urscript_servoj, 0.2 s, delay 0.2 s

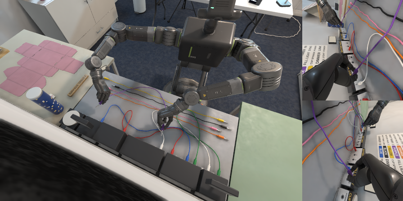R joints 124 81 -108 81 128 -48 -101, 594 -500 86, 64 -19 -75, 28 96 0, 2, tips 16 34 124, 16 59 126, 7 44 64, -10 43 57, -22 42 52. L joints 126 8 -116 86 69 -28 1, 636 -108 86, 67 6 -74, -8 100 1, 2, tips 15 -35 124, 16 -58 125, 7 -45 63, -10 -43 56, -22 -42 51. Torso joints 135. Base. Camera 870 -75 789, -46 -18 -87, -31 95 -3
servoj([2.1557, 1.4165, -1.8908, 1.4224, 2.2261, -0.8422, -1.7695]) # right
rq_move(249) # right
set_thumb([0.016, 0.034, 0.124]) # right
set_index([0.016, 0.059, 0.126]) # right
set_middle([0.007, 0.044, 0.064]) # right
set_ring([-0.010, 0.043, 0.057]) # right
set_little([-0.022, 0.042, 0.052]) # right
servoj([2.2067, 0.1352, -2.0263, 1.4964, 1.2101, -0.4817, 0.0231]) # left
rq_move(250) # left
set_thumb([0.015, -0.035, 0.124]) # left
set_index([0.016, -0.058, 0.125]) # left
set_middle([0.007, -0.045, 0.063]) # left
set_ring([-0.010, -0.043, 0.056]) # left
set_little([-0.022, -0.042, 0.051]) # left
set_torso([0.135])
set_base([0.000, 0.000, 0.0000])

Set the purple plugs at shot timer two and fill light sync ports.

servoj([2.0132, 1.2822, -1.8599, 1.1994, 2.4668, -0.9355, -2.1018]) # right
rq_move(255) # right
set_thumb([0.016, 0.041, 0.122]) # right
set_index([0.017, 0.051, 0.123]) # right
set_middle([0.007, 0.045, 0.064]) # right
set_ring([-0.010, 0.042, 0.057]) # right
set_little([-0.021, 0.042, 0.052]) # right
servoj([2.0497, 0.0908, -1.9572, 1.2812, 1.5684, -0.3918, -0.5695]) # left
rq_move(255) # left
set_thumb([0.016, -0.047, 0.120]) # left
set_index([0.017, -0.046, 0.121]) # left
set_little([-0.021, -0.042, 0.051]) # left
set_base([0.000, 0.000, 0.0001])
